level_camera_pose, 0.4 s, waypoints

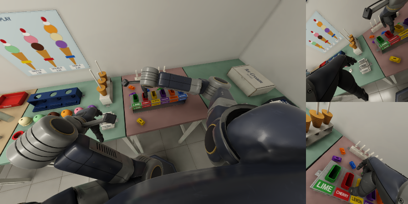R -45 473 411, 0 100 1, -16 -1 99, 41, tips 15 8 125, 15 84 126, 7 45 70, -10 41 62, -22 40 56. L -216 397 160, 0 100 0, 36 0 -93, 96, tips 15 12 123, 21 -106 124, 4 -106 125, -13 -107 122, -28 -104 102. Base. Camera 1421, 0 82 57, 100 0 0
R489618353500600501484499599041t500500500i500500500m500500500r500500500l500500500 L446599290500600500536500407096t500500500i500500500m500500500r500500500l500500500 B500500500

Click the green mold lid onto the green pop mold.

R500618367500600500526500597041t500501500m500499504r500500504l500500503 B499500500
